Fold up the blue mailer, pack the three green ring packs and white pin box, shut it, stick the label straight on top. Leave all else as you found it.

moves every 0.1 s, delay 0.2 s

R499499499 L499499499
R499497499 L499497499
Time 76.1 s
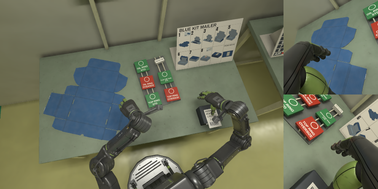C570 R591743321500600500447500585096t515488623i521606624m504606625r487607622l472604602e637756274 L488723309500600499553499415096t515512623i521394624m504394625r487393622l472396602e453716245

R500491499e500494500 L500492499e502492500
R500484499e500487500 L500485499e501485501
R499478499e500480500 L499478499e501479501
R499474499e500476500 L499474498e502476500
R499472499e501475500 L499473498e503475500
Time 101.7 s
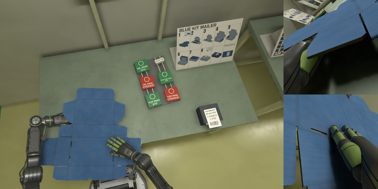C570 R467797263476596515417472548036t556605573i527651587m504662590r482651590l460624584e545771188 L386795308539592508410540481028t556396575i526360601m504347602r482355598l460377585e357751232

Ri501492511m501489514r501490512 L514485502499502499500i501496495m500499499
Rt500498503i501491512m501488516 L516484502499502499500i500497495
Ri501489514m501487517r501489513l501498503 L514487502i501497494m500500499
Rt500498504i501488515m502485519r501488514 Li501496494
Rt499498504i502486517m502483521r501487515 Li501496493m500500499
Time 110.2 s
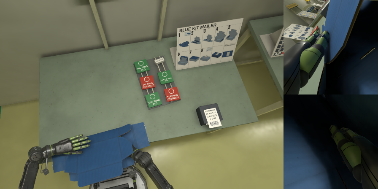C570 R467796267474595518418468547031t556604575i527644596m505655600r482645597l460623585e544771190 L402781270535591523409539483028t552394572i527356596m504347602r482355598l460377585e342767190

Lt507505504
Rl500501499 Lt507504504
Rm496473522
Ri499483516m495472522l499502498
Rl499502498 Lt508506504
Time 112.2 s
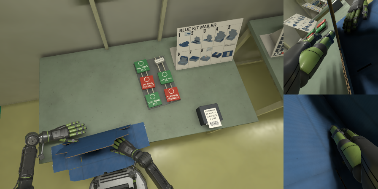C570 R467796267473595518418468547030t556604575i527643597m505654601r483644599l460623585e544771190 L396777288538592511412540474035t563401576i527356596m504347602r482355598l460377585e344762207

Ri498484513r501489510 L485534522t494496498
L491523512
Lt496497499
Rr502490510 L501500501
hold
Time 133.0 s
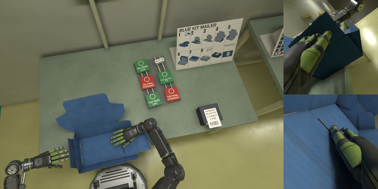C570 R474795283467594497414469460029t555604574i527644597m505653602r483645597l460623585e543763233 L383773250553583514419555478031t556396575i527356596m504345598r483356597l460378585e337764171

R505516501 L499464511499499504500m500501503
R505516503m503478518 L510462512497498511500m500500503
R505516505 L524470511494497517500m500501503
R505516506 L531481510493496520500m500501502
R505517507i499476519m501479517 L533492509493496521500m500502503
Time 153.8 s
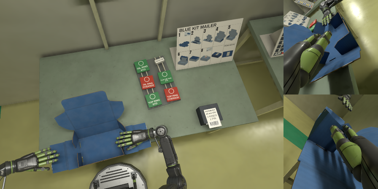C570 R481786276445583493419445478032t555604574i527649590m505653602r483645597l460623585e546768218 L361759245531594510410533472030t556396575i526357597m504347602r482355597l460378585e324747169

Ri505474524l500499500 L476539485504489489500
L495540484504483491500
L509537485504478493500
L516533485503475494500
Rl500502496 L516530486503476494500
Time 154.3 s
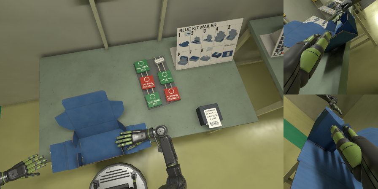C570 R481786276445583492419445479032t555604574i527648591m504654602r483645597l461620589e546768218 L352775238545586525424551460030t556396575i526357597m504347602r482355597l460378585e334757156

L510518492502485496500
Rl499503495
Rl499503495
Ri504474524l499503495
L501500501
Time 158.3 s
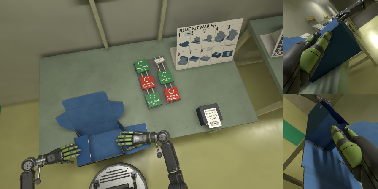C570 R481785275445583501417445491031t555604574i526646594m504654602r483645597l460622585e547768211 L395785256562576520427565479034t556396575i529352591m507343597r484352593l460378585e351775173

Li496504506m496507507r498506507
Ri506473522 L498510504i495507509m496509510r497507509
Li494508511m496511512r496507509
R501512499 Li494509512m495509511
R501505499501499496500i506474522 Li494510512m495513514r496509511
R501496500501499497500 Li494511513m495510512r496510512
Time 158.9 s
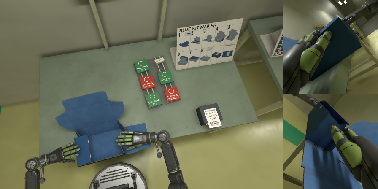C570 R481785275445583501417445491030t555604574i526645594m504654602r483645597l460622585e547768211 L397787258567571523432570481035t556396575i530350588m506342594r484350591l460378585e354777174

R500490500501499498500 Li494511514m496510512r496511513
R500486504500499499500i505479515 Li494512514m496510512r496512512
R498486519498495499500i503484511 Li494513515m496513514r496512512
R497487536495490499500i503492505 Li494513515m496512513r496512512
R496487545493488499500i499504498 L498512504494497505500i494514515m497512513
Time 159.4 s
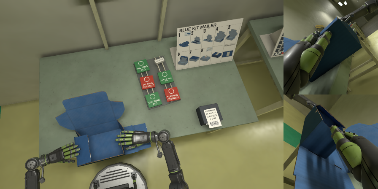C570 R482780276444583500418444493021t555604574i530627612m504654602r483645597l460622585e548767212 L397786258567570523432571482034t556396575i528352590m505343597r483352594l460378585e354777174

R496488543493489499500i496517488 Li495515516m497512513
R497500527i495519486 Li496516516r499511511
R498513508499498499500i496514488 Li497517517r499511511
R500516491i498507493 L498513501i497518517m499509510r500511511
R500511483i500505494 Lr500511511
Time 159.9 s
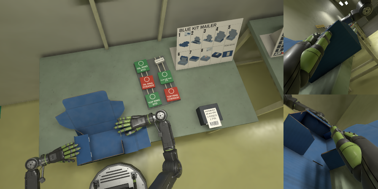C570 R481776294446582483419443484026t556604574i528637604m504654602r483645597l460622585e539762239 L397786259567570524432571481031t556396575i525354594m503347602r481355596l460378585e354777174

R500507480 Li497518517
R499508480 Li498518516m500509509r500510511
R498511481500500499500i500501499 Li498518516m500508508r501510510
R498514483r499499501l501498503 Li498518516
R499513490501500498500l501497503 Li498518516m500507507r501509509
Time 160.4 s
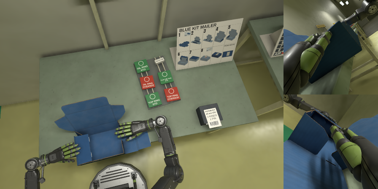C570 R481780285446582483419443484029t555604574i527643597m504654602r483646596l459624583e542765231 L397786258567570524433571480030t556396575i526356596m503348603r481356598l460378585e354777174

R499511497502500497500r498498502l501497504 Lr501509509
R498509502502500496500l500495506 Lm500506506
R498509502501500496500l500494507 L498514501
Rr497498503l500493509 L499510501496499503500m500505505
R499507502l500493510 L500505502497500501500r501509508
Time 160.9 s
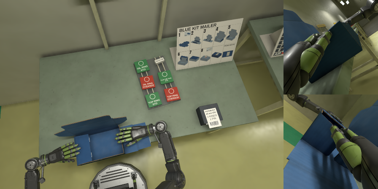C570 R481784280446583489419445480030t555604574i527643597m504654602r484646596l460628578e544767225 L397785258567570524433571480029t556396575i526356596m504348604r482356598l460378585e354777174

Rr496496504l499492511 L500501502497500500500i498517515m500504503r501508507
Rr496496504 L500498502498499500500i498515513m500502502r501506505
Rr497496504l499491511 L500499502i498514511m500498498r501505504
Rl499490512 L499502501i498510508m500495495r500503503
Rl499489513 L498508501498500504500m500495495r500501501
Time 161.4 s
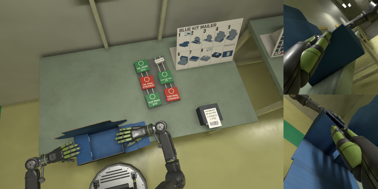C570 R480784281446583489419445479030t555604574i527644596m504654602r482644598l460627579e544767224 L397783259570568524436574480023t556396575i527363604m504353608r483362604l460378585e355777174

Rl500489513 L497514501497500505500i498507506r500500501
Rl500488513 L496518501497499506500i498507506m500498498r500500501
R499507501r500500501 L496519501496499507500r500499500
R494505500496500498500l499488512 L497517500i498510510r500501501
R489500500496500499500r501500500 L498514501497500505500r499503503
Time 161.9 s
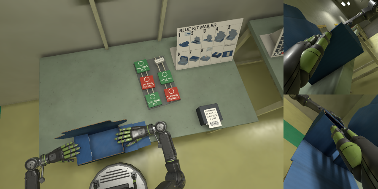C570 R480784281445583490420445479030t555604574i527644597m504654602r481643600l460626582e544767224 L397785259567570523433571479030t556396575i527356597m504347602r483355598l460378585e354777174

R491490501496501499500l500488511 Li498513514
R496482501r501502498l500488510 Li498515515m501503503r499505506
R499485501l500491507 Li498516516m501504504r499506507
R499493501498500499500l500498501 Li498517517m500504505
Rl500506495 Lm500503504r499507508
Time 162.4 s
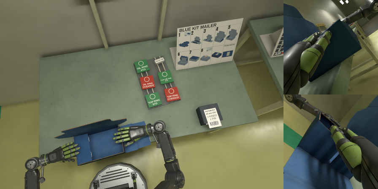C570 R478778280445582488420443480030t555604574i527644597m504654602r482645598l460612594e544766225 L396786259567571523432571479033t556396575i527353592m504345599r483352594l460378585e354777174

Rl500508493 Li498518517r499507508
Rl500507494 Li498518518m501504505r499508509
Rl500504496 Li498519518m501505506
R499500502l500503498 Lr499509509
Rl500502498 Li498520518
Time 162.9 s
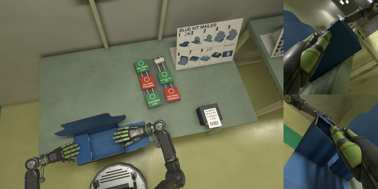C570 R478777280445582487420443481030t555604574i527644597m504654602r482645598l460619588e544766226 L396786259567571523432571479032t556396575i527354594m504345600r483353595l460378585e354777174

R499501502l500502498 Li498520518m500505505r499509509
Rl500501499 Li498520518
Li498520518
Li498521518r499509509
R495492499501501494500 Li498521519m501504505
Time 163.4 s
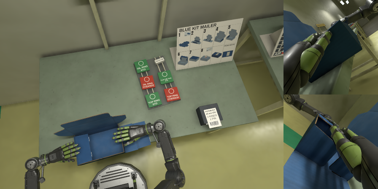C570 R478778280445582487420443481030t555604574i527644597m504654602r482645598l460623585e544766226 L397786259567570523433571479030t556396575i527355595m504347602r483355596l460378585e354777174

R486479495503502484500
R479470492504504477500 Li498521519m501504504r499509510
R477467491504505475500 L498514500i498522519
R476468491504504476500 Lm501503504
R474470490504504476500 Lm501503504r499509509
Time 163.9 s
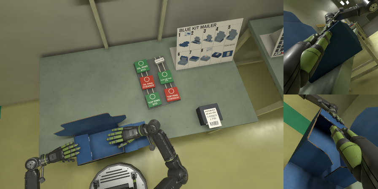C570 R473769277468594493407467483030t555604574i527644597m504654602r482645598l460623585e547762230 L397786259567570523433571479030t556396575i526356596m504348603r482355597l460378585e354777174

R467478489504504480500 Li499522519m501503503r499508509
R458491488502503487500 Lm500502503
R452503488501502494500 Lm500503503r499509509
R451509488 Li498522519m500503503r499512512
R463514491 Li498522518r499512511
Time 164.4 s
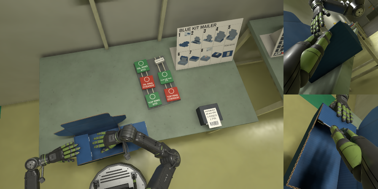C570 R454760271503600500401503489030t555604574i527644597m504654602r482645598l460623585e532753253 L396785259567570524433571479030t556396575i527356596m505345601r482355598l460378585e354777174

R484518497 Lm500505505r499509508
R497520501 Lm500503503
R499521502 Lm500504504r499506505
R496521500 Lm500503502
R493524499r500497503 Li499520516m501504504r500505505
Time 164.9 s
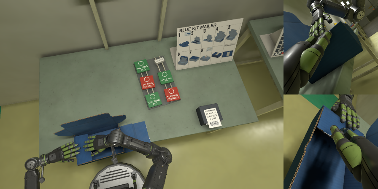C570 R444768268502600501401502489031t555604574i527644597m505657598r482645598l460623585e526758252 L397785259568570524433572480029t556396575i526358598m504346602r482357599l460378585e354777174

R490527498499499496500m500496505r500497503 Lm501503502r500506506
R488530497m500495506r500497502 Lm501504503r500506505
R485533495i500497504r501496504 Li500519516m501503501r500505505
R484536494m501492511r501496504 Lr500504504
R497500502500500499500i501493509m501489515r502495507 L498501502500500500500i500519516m501501499r501504505
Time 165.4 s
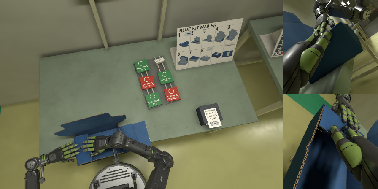C570 R440774268490599503401490490037t555604574i526650587m503662590r481650589l460623585e527763246 L396785259568569524434572479030t556396575i526357598m505345601r481357599l460378585e354777174

Ri501491513m503486519r502493510 Lm499501499l500499500
R503499502500499492500i501493509m502489514r501494508 Lm499500500
R500502499i500498503r500498503 L501504500498500504500i498516512m499499501r500496496l500500501
Ri499500500r500500501 Li498513510r500495495
Ri500501498m502496504r500501499 Lr500496495l500500499
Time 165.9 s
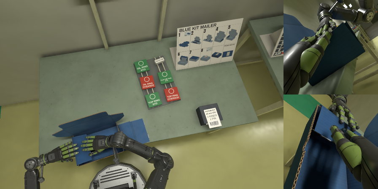C570 R439773268487599502401487490028t555604574i527642598m503652603r483644598l460623585e528763246 L396784259570567524436574480026t556396575i528364604m505347601r482360602l460376585e355777174

Rm503497503 L499505500i498510508
Ri500501499 Li498509507
R502500500m503498502 L498507500498499503500i498508507
R504499501 L496511500497498506500i498506506l500498498
R505498501m503498502 L495515500496496507500i498506505l500500499
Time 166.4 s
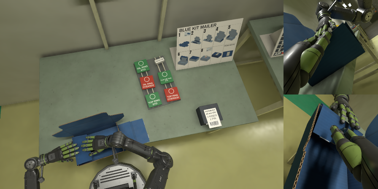C570 R439774268489599502401490490029t555604574i527644596m504652603r483645598l460623585e528763246 L396784259569568524435573479027t556396575i527363603m505346602r482356597l460378587e355777174

R505498502 L494519500495495508500i497507507l500500499
R506495503500499497500 L496519501496496508500i496509509l500501500
R509488505499497493500m501499501 L500517503r500501502l500499499
R511483506498496490500m500499501 L504516504496499505500i495512514r500503505
R512482507498495489500m499500500 L506516504i495515517r500505506
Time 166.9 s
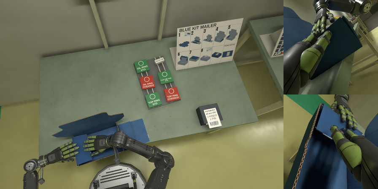C570 R443770269494600502401495488029t555604574i527644597m506651604r483645598l460623585e529760249 L395787259563573526431568475034t556396575i529352591m505343597r482351592l460378585e354776172

R511485506499496490500m498502498 L504516503i494516518m499505506r500504506
L504516503i494518519m499506507r500506507
Li494519520m499506508r500506508
Li494519520r500508510
Li494519519m499507508r500508510
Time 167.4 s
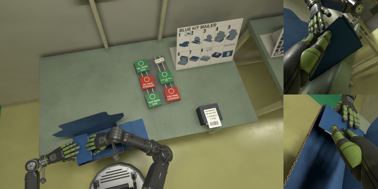C570 R447764270507600501402507483029t555604574i527644597m505653602r483645598l460623585e527753256 L396787259565572527433570476033t556396575i528353591m505344598r482349590l460377585e355777172

Li494518518m499506507r500508510
Li493519518m499506507r500508510
R502501503 L502518502i493519518m499506507r500509510
Li493520518m499507507r500509510
Li493520518r501510510
Li494520518m500506506r501510510
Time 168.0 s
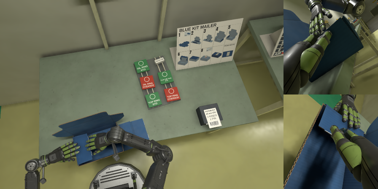C570 R448765270507600501402507483029t555604574i527644597m504653602r483645598l460623585e527754256 L396786259565571528433571476031t556396575i527355594m504346601r482352594l460377585e355777172

Li494520518r501511510
Lm500505505r501510510
R497505502 Lr501508507
R494510500500499500500 Li494521519r501508507
R495514500 L502518502m500505505r501507506
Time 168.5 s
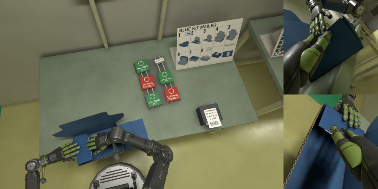C570 R448765271507600501402507483029t555604574i527644597m504653602r483645598l460623585e527754256 L396786259565571527433571476030t556396575i527355594m504347602r482355597l460377585e355777172

R497515500 L502518502493498508500i494522520r501506506
R497516500 Li494522520m501504505r501505505
R495517500 L503518502r501504505
R493518499 Lm501505506
R492517499 Lr501505506
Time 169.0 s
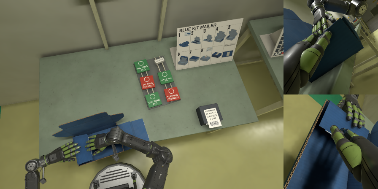C570 R445771270506600501402506482030t555604574i527644597m504654601r483645598l460623585e527757253 L396786259565571527433570476031t556396575i526355594m504347601r482355596l460377585e355777172

R495511500 Lr501506507
Lm500505506
Rm500498502 Lr501506507l499501501
L503519503r501507508
R500501502m501497503 Li496522520
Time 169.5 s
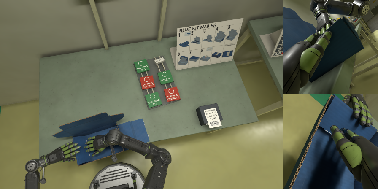C570 R443777269506600501402506482030t555604574i527644597m504655600r483645598l460623585e525759252 L396786259565571527433570475030t556396575i526355595m505346602r483355597l460377585e355777172

R495505500
R489510498m501497503
R487514497m501497503 Li496522519r500507508
R488515497m501497504
R492514497m500500501 Li496522519
R496513495 Lr500507507l501500500
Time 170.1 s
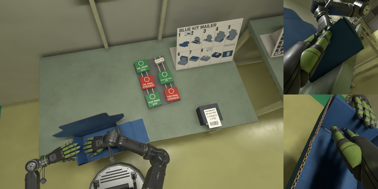C570 R438781268506600501402506482028t555604574i527644597m504650604r483645598l460623585e522761251 L396786259565571527434571475030t556396575i526356596m505347603r483355597l460378586e355777172

R497514494499499497500m501506494 Li496521518m499504504r500506506
R497515493m503506494 Lr500506507l501499499
R497516494500498493500m504506494 Lm499503503r500506506
R497515495500497490500 L503520502
R496515496499497489500 Lr500508508
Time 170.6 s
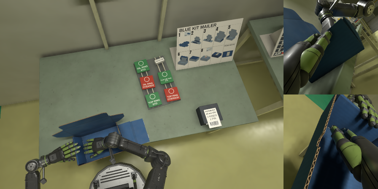C570 R439784266501600501401501484028t555604574i527644597m500650606r483645598l460623585e525763247 L396786260565570528434571475029t556396575i526357597m504348604r482354597l460378586e355777172

R496515496499497488500m507501499 Li497520518m500502502r500506506
R495514496 Lm500501502
Rm508499501 Lm500501501
Rm509498501
Rm509498502 Ll500499499
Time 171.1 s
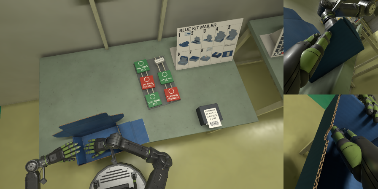C570 R440786266502600502401503485031t555604574i527644597m500656598r483645598l460623585e526763247 L397786259565571528434571475031t556396575i526356596m504346602r483356598l460377585e355777172

Rm510498502
Rm510497504 L502515501495500507500
Rm511496504 L501508500496500506500r500505506
Rm511498502 L500503499497500505500r500505506
Rm511498502 L499499498497500505500i498521517m500499499r500503503
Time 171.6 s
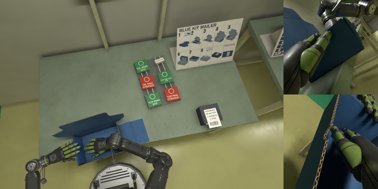C570 R440786267502600502401502485031t555604574i527644597m502656598r483645598l460623585e526763247 L396786259565570528434571475030t556396575i526356596m504348603r482356598l460377585e355777172

Rm510497504 L488497494496500507500i499517514m500498498r500503503l500501501
L472497489494500511500i500513510m500498498r500498497
L463499485493499513500i500509507r500495495
Rm507492509 L460501484493499514500i500508505r500495494
Rm505492510r497497503 L468511486493500516500i500509507r500497497
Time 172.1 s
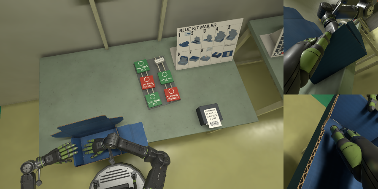C570 R438787265506600501402506483033t555604574i527645594m507659595r484647595l460623585e523763248 L389782256560576524429565472025t556396575i525365606m504347603r482360602l460377585e348772168

Ri499497503m504490512r497497504 L480521488492500517500i501508506
Ri499497504m504489513r497497504 L495524492493500517500i502490492
Ri499497504m503491511r497496504 L505527494494500516500i501486488
Ri499496504m502490512r497497503 L506518497496500510500i501488488
Ri499497503m502489512r497497503 L506509498498501505500
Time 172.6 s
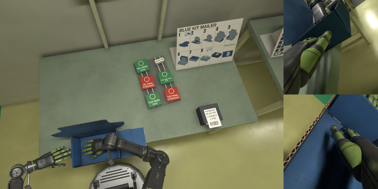C570 R438787265507600501402507483032t555604574i527645595m508658596r484646596l460623585e523763248 L377791249536592514415539465026t556396575i526365606m503346601r482355598l460377585e340766164

Rm501489512r497498503 Lm504503503
Rm501488513 Lm505504504
Rm500487514r498498502 Lm506504505
R502504500500500494500m500486514r499497503 L506502500m506503504
R501499500500500495500m500485515 L507501501m507503504
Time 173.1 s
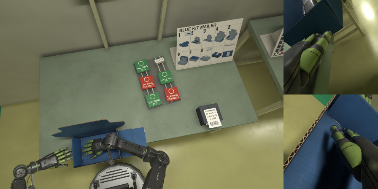C570 R438787265506600501402506482031t555604574i526643597m507656598r481645598l460623585e523763248 L377794248532594513414535463030t556396575i527357597m501346600r482355598l460377585e340766164

R500495500499500497500m499486513r499499500 L507500502m507502502
R499493500499500498500i500502498m499488511r501502498 L506500501m506501501
R497494500500500498500m498493507r502503497 L506499501
R495496499500500499500 L505498501
R494497498499500500500m497497503 L505497501500501500500m501499499
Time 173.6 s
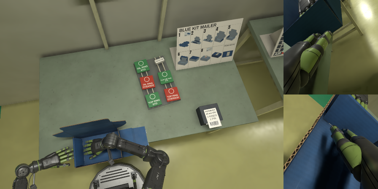C570 R437784265504600500402504482024t555604574i526643598m507644611r481644599l460623585e522763249 L380795249531594512413533464028t556396575i527357597m507349605r482355598l460377585e341767165

R493498497m497500501r500501499 L507497501500501499500m500498498
R492498497500499500500i501501499m497503498 L508498501m499495496
R490498496500499501500i501502497m497506495r501502497 L508499501500501500500
R492498496m498509492r501505494 Lm498492491
Rm498511491 L507500501m498489488
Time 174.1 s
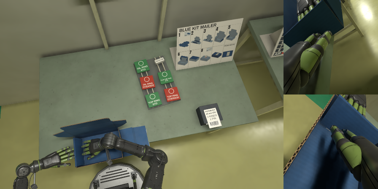C570 R434782264503600500402503482020t555604574i526640600m505637617r482641602l460623585e520763250 L381794249533594513413535464026t556396575i527357597m507354610r482355598l460377585e341767165

Ri502506494m499512490 Lm498488487
Rm499512489r502506493
Ri502504495m500510489r502505494 Lm499491489
R497497498m501511488
Rm501511488 Lm500492489
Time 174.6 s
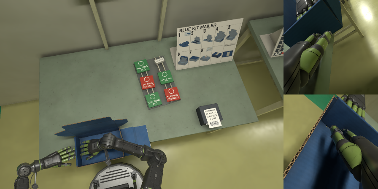C570 R433783264503600499402503483024t556604574i526643598m503644612r482644598l460623585e520763250 L382794250533594512413535465028t556396575i527357597m504349606r482355598l460377585e341767165

R499502498500498499500i502503496m501511488 Lm500492489
R502507498500498498500m501512487 L505499500m500492489
R505510499501498497500i502502498m501513485 Lm500491487
R507512499501498496500i500499502m502513484r501500500 L505497500500500501500
R508512500501499494500i499497504m502512484r499497503 L505498500m501490485
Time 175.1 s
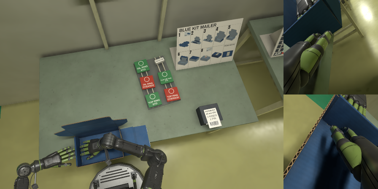C570 R434784264504600499402504483028t555604574i528646594m503648607r483647594l460623585e520763249 L382795250533594512413535464028t556396575i527357597m504350606r482355598l460377585e342767165

R508511500501499492500m503509488r499497504 L504499501500501502500m501490485
R506509499501499493500m503507490r499498502 L501499500m502489484
R504508499i499497504m503504493r499498503 L498499499m502490484
R503507499500499494500m503502496 L496499499500500501500m503491485
Ri499494507m504500500r499496505 L494498499500500501500m503494488
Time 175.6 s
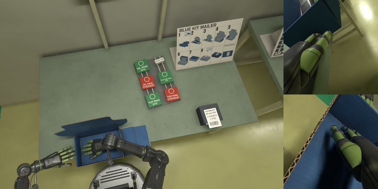C570 R438787265508600502402508483035t555604574i528647592m503661591r483649592l460623585e523763249 L382795249531594512413534464029t556396575i527357597m503348604r482355598l460377585e341767165

Ri499493509m504498503r499494508 L490487500502500497500m501497493
R503506499i499492509m504497504r499493508 L487474503504500490500m499505506
Ri499493508m504496505 L492469506505501486500m499506510
Ri499493508m504495506r499493509 L500470509505501486500m499506510
Ri499493508m505495506r499493508 L515480511504500490500m500503505
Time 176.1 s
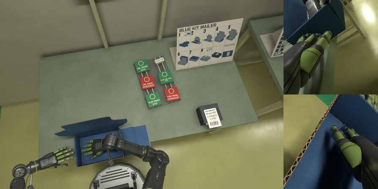C570 R437787265508600502402508482035t555604574i527646593m503661592r482648593l460623585e523763249 L377788250540590516416543465032t556396575i527357597m505342595r482355598l460377585e340766165

R505508500m505494507r499492509 L530492514
Ri499493508m505494507r499494507 L538499516
Ri499492508m505494507r499492508 L538501516
Rm505493507 L526504510
Ri499493508m505493507r499493507 L509509503500500501500
